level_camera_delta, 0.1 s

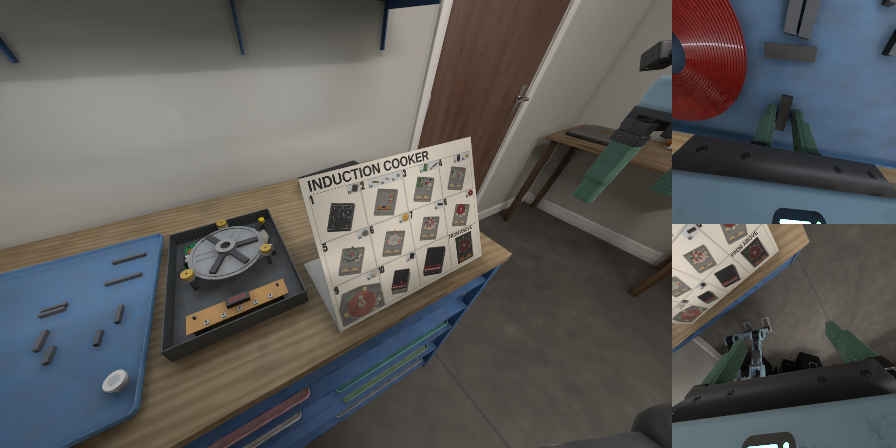R 380 153 251, 0 100 0, 99 0 13, 110. L -545 429 15, -1 100 0, 90 1 43, 23. Base. Camera 1308, 0 65 76, 100 0 0

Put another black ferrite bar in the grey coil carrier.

R500500500 L500500500500500500477 B500500500
